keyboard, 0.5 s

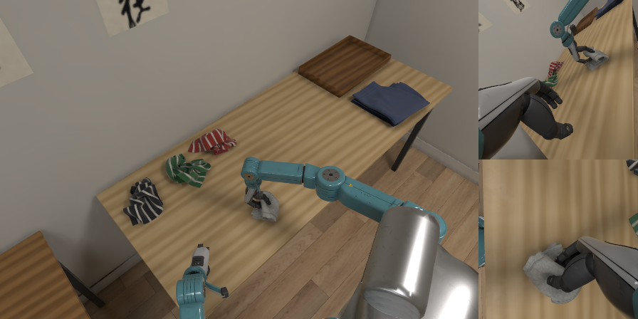R 85 1165 705, 69 72 -4, -72 69 4, 15, tips 15 31 125, 21 61 125, 4 62 126. L -130 1052 408, 0 99 17, 4 17 -98, 46, tips 15 -17 124, 21 -77 125, 4 -77 125. Base. Camera 1223, -1 78 63, 100 2 0

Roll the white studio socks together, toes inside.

R> a14 r1 s2 i1 j8 z9 thumb 0 -3 0 index 0 4 0 middle 0 3 0 L> x1
